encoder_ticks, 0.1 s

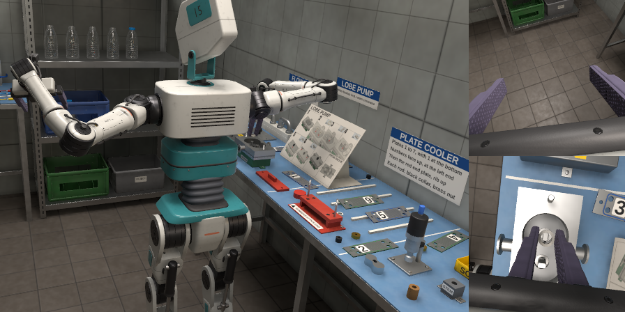R joints 40 103 -42 131 -93 69 35, 363 -410 133, 29 -1 -96, -2 -100 0, 24. L joints 97 135 -64 111 -51 83 -29, 250 523 334, 70 -27 -66, -27 -96 10, 128. Torso joints 401. Base. Camera -1506 654 833, 83 -43 -36, -43 -90 9
2504,3222,1566,3533,991,2828,2446,24,3149,3588,1325,3311,1468,2995,1714,128,401,0,0,2048

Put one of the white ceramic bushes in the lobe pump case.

2487,3219,1542,3536,959,2796,2457,18,3149,3588,1325,3311,1468,2995,1714,128,401,0,0,2048
